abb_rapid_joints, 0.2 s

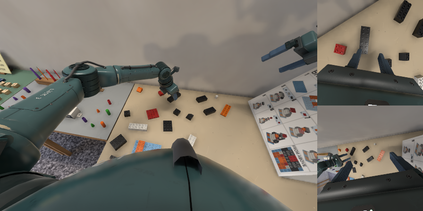R joints 109 52 -114 56 132 -69 -7, 618 -376 302, 33 44 -83, 15 -90 -42, 110. L joints 76 14 -95 62 81 -55 5, 602 19 70, 25 -27 -93, -71 -70 1, 49. Torso joints 395. Base. Head 10 50. Camera 105 13 559, 63 11 -76, 17 -99 0
T_ROB_R: MoveAbsJ [109.3,51.5,-113.9,56.1,132.1,-69.4,-7.4], vmax, fine, tool0;
T_ROB_R: g_MoveTo 110.0;
T_ROB_L: MoveAbsJ [76.3,14.0,-95.2,62.2,80.7,-54.6,5.1], vmax, fine, tool0;
T_ROB_L: g_MoveTo 48.9;
Set_torso [395.4];
Set_base [0.0,0.0,0.0];
Set_head [9.9,49.9];

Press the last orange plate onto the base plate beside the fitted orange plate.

T_ROB_R: MoveAbsJ [103.2,44.3,-114.7,50.2,129.7,-75.2,-21.9], vmax, fine, tool0;
T_ROB_L: MoveAbsJ [74.1,5.9,-93.5,45.6,82.9,-51.7,-0.7], vmax, fine, tool0;
Set_base [-0.2,0.0,0.0];
